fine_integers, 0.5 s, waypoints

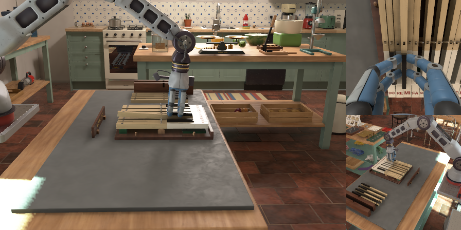R 919 39 908, -10 0 -99, -1 100 0, 5, tips 18 -8 147, 18 12 147, -18 12 146, -18 -9 146. Base. Camera 866 -1159 1286, 4 95 -31, 100 -4 1
91938,3859,90786,184,-30399,12,464,1827,-840,14662,1842,1224,14659,-1842,1163,14642,-1842,-936,14600,0,0,0

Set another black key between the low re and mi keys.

91839,3888,90226,189,-30818,-9,0,1827,960,13762,1842,-1304,13406,-1842,-1138,13541,-1842,1018,13648,1,14,-2
